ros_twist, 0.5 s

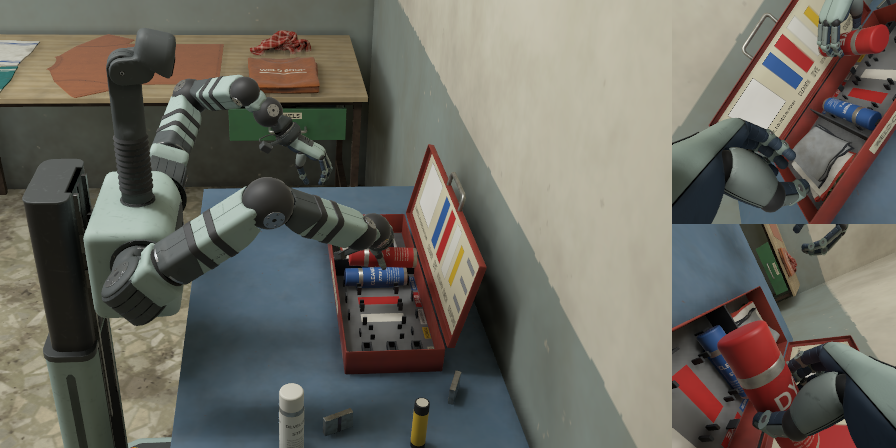R 567 65 152, 29 19 -94, 5 98 21, 38, tips 12 13 105, 17 62 105, 3 64 105, -11 64 102. L 425 299 225, 9 -2 -100, -98 17 -9, 23, tips 13 -21 104, 18 -57 105, 3 -57 105, -11 -57 103. Base. Camera 316 -1406 1132, 8 85 -52, 100 -8 3

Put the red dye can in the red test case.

right_twist: {linear: {x: 0.006, y: 0.066, z: -0.077}, angular: {x: -0.06, y: -0.03, z: 0.06}}
right_gripper: {position: 0.023}
right_thumb: {thumb_x: 0.000, thumb_y: 0.000, thumb_z: 0.000}
right_index: {index_x: 0.000, index_y: 0.000, index_z: 0.000}
right_middle: {middle_x: 0.000, middle_y: 0.000, middle_z: 0.000}
right_ring: {ring_x: 0.000, ring_y: 0.000, ring_z: 0.000}
left_twist: {linear: {x: 0.000, y: 0.000, z: 0.000}, angular: {x: 0.00, y: 0.00, z: 0.00}}
left_gripper: {position: 0.023}
left_thumb: {thumb_x: 0.000, thumb_y: 0.000, thumb_z: 0.000}
left_index: {index_x: 0.000, index_y: 0.000, index_z: 0.000}
left_middle: {middle_x: 0.000, middle_y: 0.000, middle_z: 0.000}
left_ring: {ring_x: 0.000, ring_y: 0.000, ring_z: 0.000}
cmd_vel: {linear: {x: 0.000, y: 0.000}, angular: {z: 0.000}}
